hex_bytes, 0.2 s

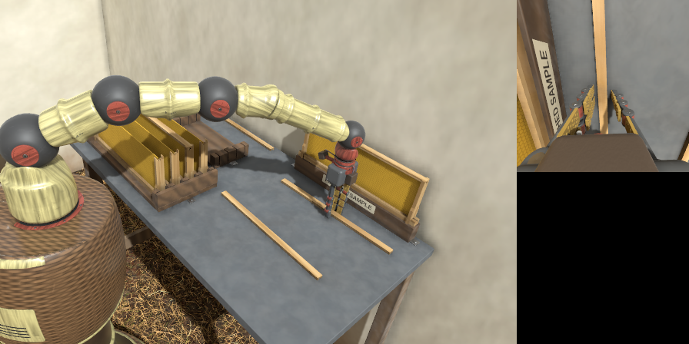R 314 872 1059, 0 100 0, -73 0 -69, 35. Base. Camera 895, 5 58 82, 100 -8 0

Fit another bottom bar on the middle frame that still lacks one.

7FD7FC802800800800F02800800800
